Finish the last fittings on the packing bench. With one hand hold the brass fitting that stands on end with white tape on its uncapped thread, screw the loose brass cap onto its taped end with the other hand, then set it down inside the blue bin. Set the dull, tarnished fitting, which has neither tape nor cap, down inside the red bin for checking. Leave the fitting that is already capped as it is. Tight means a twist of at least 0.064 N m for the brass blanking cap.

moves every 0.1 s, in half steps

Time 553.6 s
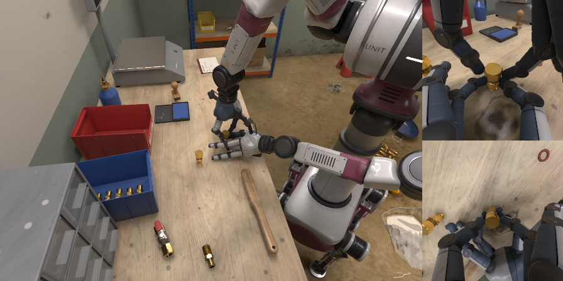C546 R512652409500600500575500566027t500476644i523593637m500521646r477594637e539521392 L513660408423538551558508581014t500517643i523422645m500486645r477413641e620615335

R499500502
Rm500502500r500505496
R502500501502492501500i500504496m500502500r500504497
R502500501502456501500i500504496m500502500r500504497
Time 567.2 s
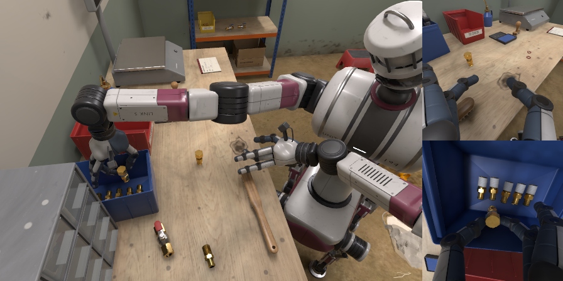C546 R433644361501600500411501455022t500479645i523578645m500519646r477578645e511594376 L532642383423538551558508581050t500534644i523399631m500467647r477399631e619601288

R497546501
R500540500
R501528498
R501518498
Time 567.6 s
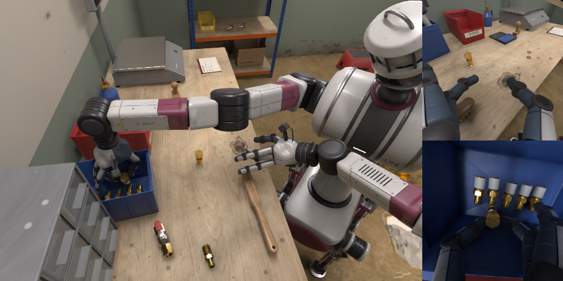C546 R433651361500600500411500455022t500479645i523578645m500519646r477578645e511597374 L532642383423538551558508581050t500534644i523399631m500467647r477399631e619601288

R500508500
R500506500t500509497m500486495
Rt500503499m500495499
Rt500499500m500501500
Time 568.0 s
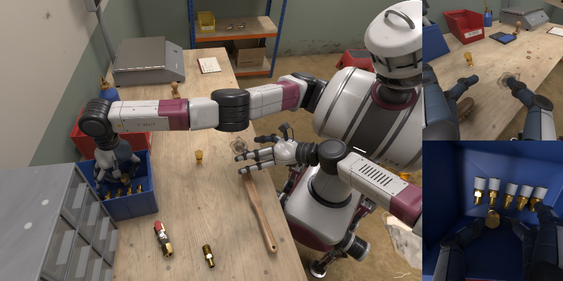C546 R433652361500600500411500455023t500479645i523578645m500519646r477578645e512597373 L533642383423538551558508581050t500534644i523399631m500467647r477399631e619601288

Rt500498500m500502500
Rt500497500m500504500
Rt500497500
Rt500497500
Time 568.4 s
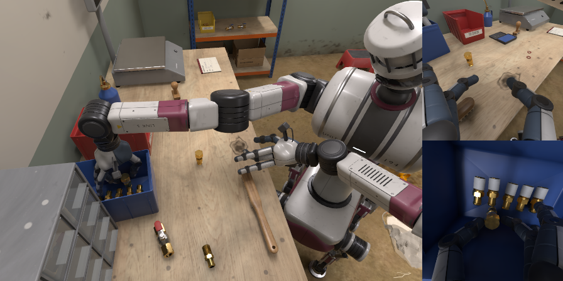C546 R433652361500600500411500455030t500476645i523578645m500523646r477578645e512598373 L532642383423538551558508581050t500534644i523399631m500467647r477399631e619601288

hold
Ri500509495m500501500r500509495
R499498502i500514492m500501500r500514492
R499494502t500499500i500514492m500501500r500514492
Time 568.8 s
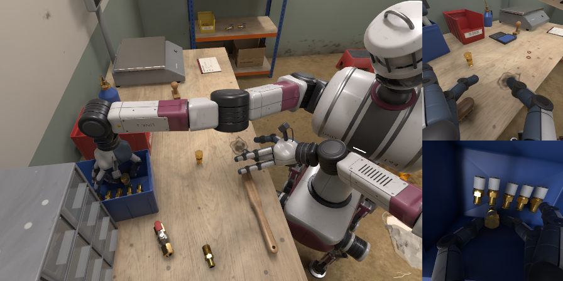C546 R433652361500600500411500455032t500474645i523584642m500524646r477584642e511598373 L532642383423538551558508581050t500534644i523399631m500467647r477399631e619601288

R500486500i500516490r500512492
R500474500i500512492r500510493
R503450499i500509493m500501500r500508494
R508428502r500506496
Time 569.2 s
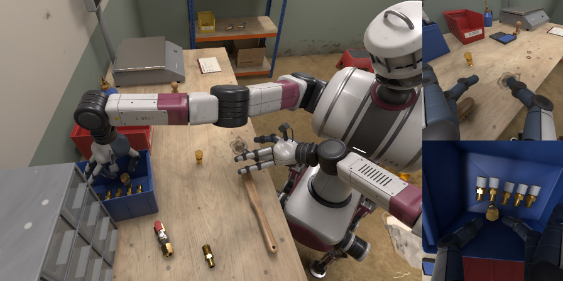C546 R433644361500600500411500455034t500474645i523601631m500525646r477598632e511595375 L532642383423538551558508581050t500534644i523399631m500467647r477399631e619601288

R519414504r500504497
R526418507i500503497r500503498
R520448504
R508482502r500501499
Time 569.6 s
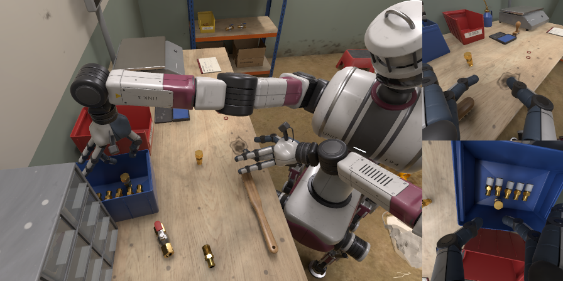C546 R438630362500600500411500455034t500473645i523600631m500525646r477603629e514587376 L533642383423538551558508581050t500534644i523399631m500467647r477399631e619601288

R500500500
hold
Rr500502498
Rt500497501i500502498m500502501r500502498
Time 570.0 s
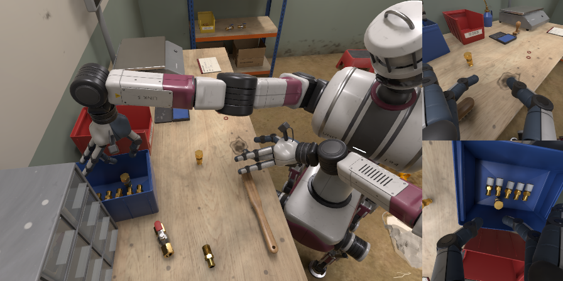C546 R437630362500600500411500455034t500473645i523600631m500525646r477600631e514587376 L533642383423538551558508581050t500534644i523399631m500467647r477399631e619601288

Rt500486504i500495503m500514503r500495503
Rt500472505i500489508m500531504r500489508
Rt500460501i500482511m500538501r500482511
Rt500463497i500481509m500535497r500481509
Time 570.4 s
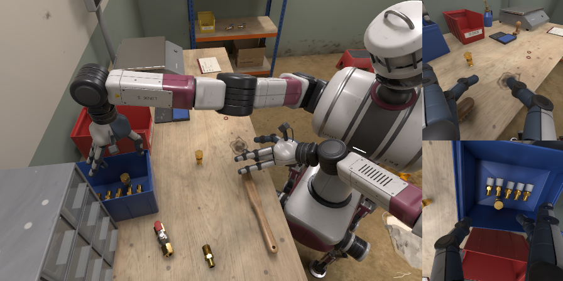C546 R437630362500600500411500455083t500451650i523587641m500551651r477587641e514587376 L532642383423538551558508581050t500534644i523399631m500467647r477399631e619601288

Rt500475496i500488505m500522496r500488505
Rt500485496m500512497
Ri500499500r500499500
hold
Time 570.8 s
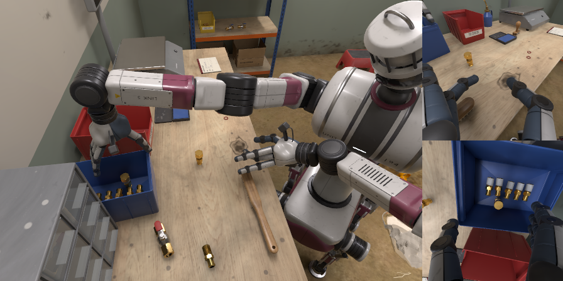C546 R437630362500600500411500455126t500426646i523574647m500574647r477574647e514587376 L532642383423538551558508581050t500534644i523399631m500467647r477399631e619601288

Re502490505
hold
Re501484510
R507500495500492500500t500507500i500493500m500493500r500493500
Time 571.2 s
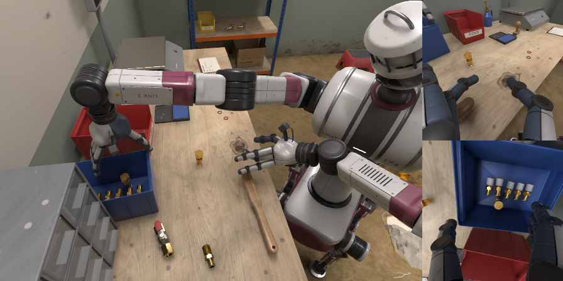C546 R437630362500600500411500455126t500424645i523574647m500574647r477574647e514585377 L532642383423538551558508581050t500534644i523399631m500467647r477399631e618601288

R523500483500470500500t500512500i500488500m500488500r500488500
R538500473500452500500t500511500m500489500
R545498468500444500500t500509499i500490499m500490499r500490499e551474471
R547500469500442500500t500507499i500490499m500490499r500490499
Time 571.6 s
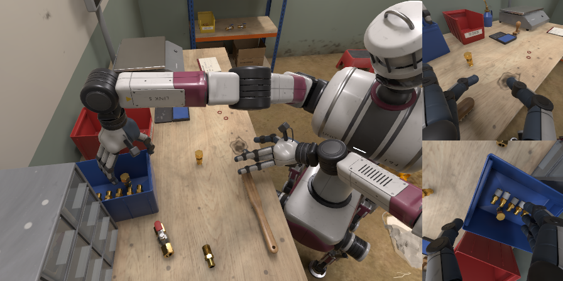C546 R445630357500600500432500427104t500437645i523560647m500559647r477560647e522581372 L532642383423538551558508581050t500534644i523399631m500467647r477399631e618601288

R546500471500442500500t500506500i500489500m500489500r500489500
R544500470500444500500t500506500i500488500m500488500r500488500
R545500468500444500500t500507500i500488500m500488500r500488500
R544498470500444500500t500508500i500488500m500488500r500488500
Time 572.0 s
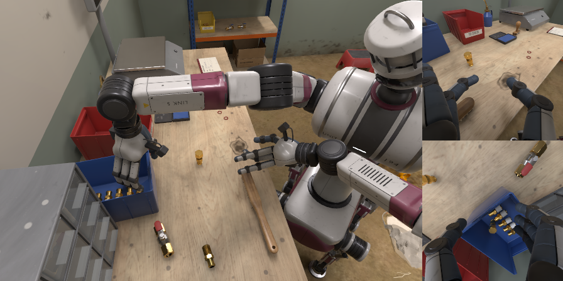C546 R455630350500600499468499405084t500444645i523546647m500545647r477546647e532577367 L532642383423538551558508581050t500534644i523399631m500467647r477399631e619601288

R544500470501444498500t500509500i500488500m500488500r500488500
R544500470502444501500t500510500i500488500m500488500r500488500
R544502467500444500500t500510500i500494500m500495500r500494500e542482491
R544500467500444500500t500510500i500495500m500495500r500495500
